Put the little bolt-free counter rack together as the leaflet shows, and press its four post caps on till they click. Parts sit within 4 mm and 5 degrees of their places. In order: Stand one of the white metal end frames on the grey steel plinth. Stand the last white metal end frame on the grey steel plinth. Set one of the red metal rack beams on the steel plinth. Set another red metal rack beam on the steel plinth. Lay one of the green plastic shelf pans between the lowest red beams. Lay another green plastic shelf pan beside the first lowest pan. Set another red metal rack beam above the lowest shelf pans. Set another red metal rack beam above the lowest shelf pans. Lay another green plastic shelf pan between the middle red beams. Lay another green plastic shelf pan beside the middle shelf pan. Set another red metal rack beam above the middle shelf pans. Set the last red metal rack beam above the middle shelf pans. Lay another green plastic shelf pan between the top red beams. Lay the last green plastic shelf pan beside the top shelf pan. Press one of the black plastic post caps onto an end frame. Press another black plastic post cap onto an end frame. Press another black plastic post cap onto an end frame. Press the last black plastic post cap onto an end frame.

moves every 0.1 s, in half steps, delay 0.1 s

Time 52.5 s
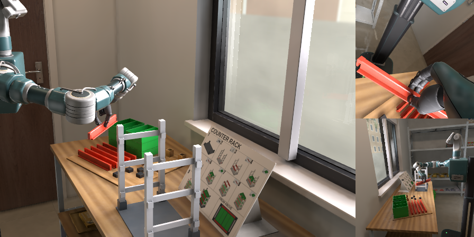C517 R426632633500600501404500529005t515537624i524557625m507557625r490543556l478542551e421591554

R548424436500560500500e464464429
R548432436500560500500e462472435
R548440434500560500500
R548450432500558500500
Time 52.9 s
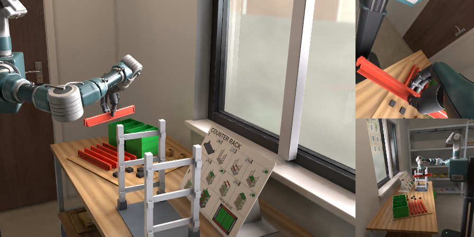C517 R436616619501600501426500567005t515537624i524557625m507557625r490543556l478542551e414584539

R550456432500558500500
R550464434500560500500
R550472434500560500500
R548478432500560500500
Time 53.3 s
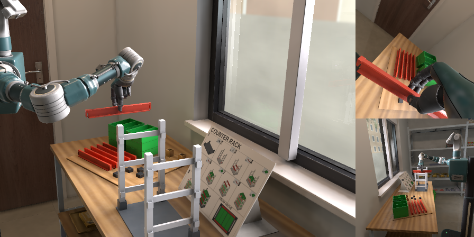C517 R448607604501600501461499592005t515537624i524557625m507557625r490543556l478542551e405581528

R550484430500560498500
R550488430500560498500
R550492432500560498500t501515495e465492473
R550496432500560500500e469488477
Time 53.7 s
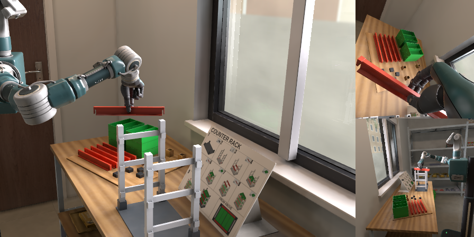C517 R459603590502600501504499600005t515537624i524557625m507557625r490543556l478542551e398580521

R550498432500558500500
R550498432500558498500
R552498430500560498500
R550498430500560498500
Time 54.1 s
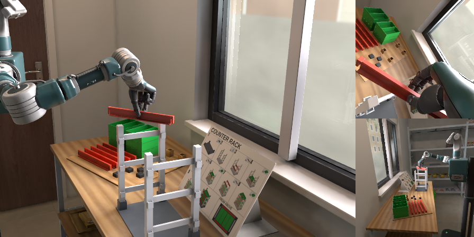C517 R471603575502600500545499589005t515537624i524557625m507557625r490543556l478542551e392578516

R550498432500560500500
R548502434500558500500
R548514438500556498500
R538536451500544498500
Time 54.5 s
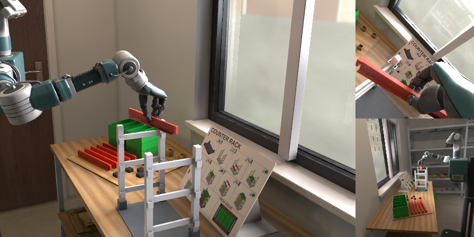C517 R482603560502600500578499562005t515537624i524557625m507557625r490543556l478542551e390578515

R523566473498526500500
R512596490498512500500
R508618502e492522496
R506632504500502498500
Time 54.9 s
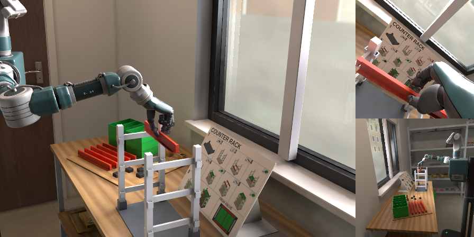C517 R488616553502600500590499543005t515537624i524557625m507557625r490543556l478542551e390581515

R504634506
R504634506500502500500
R504630506
R508616508
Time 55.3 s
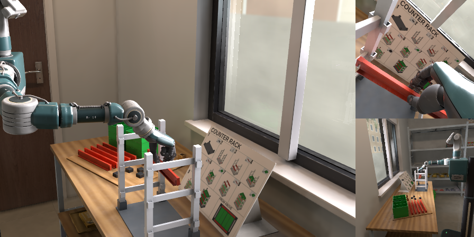C517 R490644553502600500591498542005t515537624i524557625m507557625r490543556l478542551e390587515

R516592511e531530527
R522566513
R524548513498502498500
R516532511
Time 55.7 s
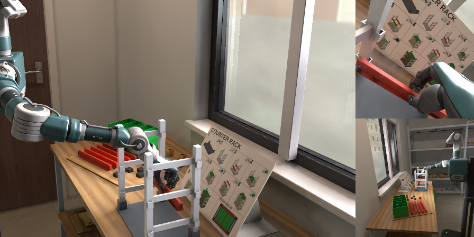C517 R493665555502600500591498542005t515537624i524557625m507557625r490543556l478542551e395594520

hold
R500498502
hold
hold
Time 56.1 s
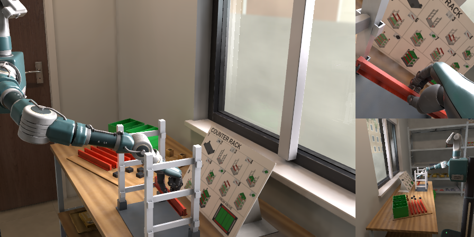C517 R496670556502600499591498541005t515537624i524557625m507557625r490543556l478542551e398596523

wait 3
R496496504
hold
R496496504
R496496502
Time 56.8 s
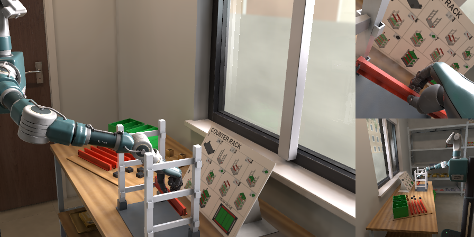C517 R496669556502600499591498541005t515537624i524557625m507557625r490543556l478542551e398596523

R496496502
R498496502
R506500506500504500500
R514504508500508502500
R518506511498510502500
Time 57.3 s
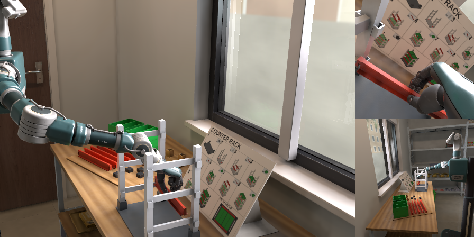C517 R496669556502600499592498540005t515537624i524557625m507557625r490543556l478542551e398596523

R516504511498510500500
R508500510498506500500
R500498512
R500498512500496500500
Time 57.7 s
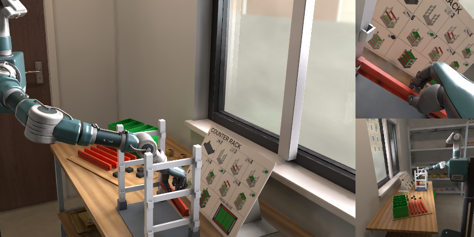C517 R500671558501600498594499535005t515537624i524557625m507557625r490543556l478542551e402597527

R504498510500492500500
R506498508500490500500
R506498506500490500500
R504498504500492500500
